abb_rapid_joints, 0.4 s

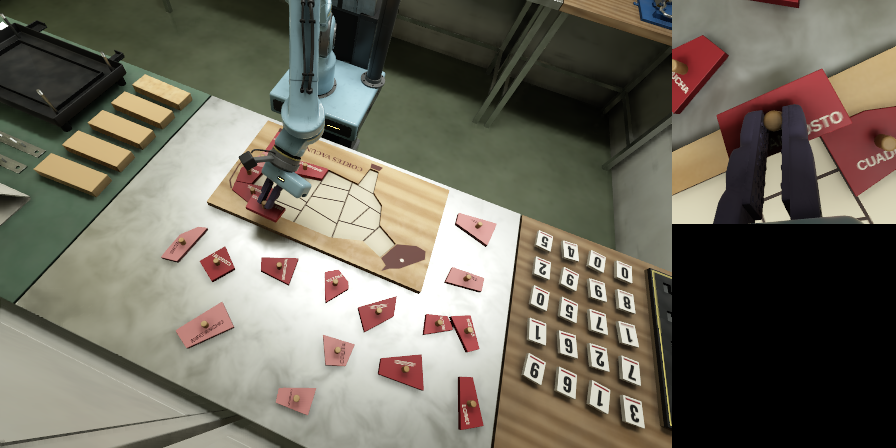R joints -17 31 6 108 -92 31 -78, 638 137 92, 66 -18 -73, -26 -96 0, 10. Torso joints 414. Base. Camera 960 373 697, -48 -10 -87, -38 92 10
MoveAbsJ [-16.5,31.3,5.6,108.1,-91.5,30.5,-78.0], vmax, fine, tool0;
g_MoveTo 10.3;
Set_torso [414.4];
Set_base [0.0,0.0,0.0];

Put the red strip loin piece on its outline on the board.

MoveAbsJ [-20.4,30.4,4.9,115.4,-102.8,30.9,-64.0], vmax, fine, tool0;
g_MoveTo 0.0;
